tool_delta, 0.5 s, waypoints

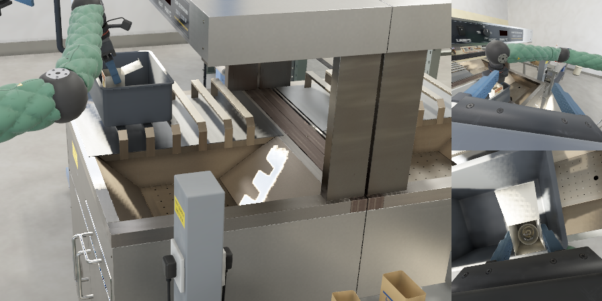R -296 734 2033, 30 95 10, 31 0 -95, 55. L -567 550 2029, 80 7 -59, -60 17 -79, 110. Camera 1149, 1 43 90, 100 -3 0

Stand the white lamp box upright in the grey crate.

R478500549500500500496 L500500500500500500500
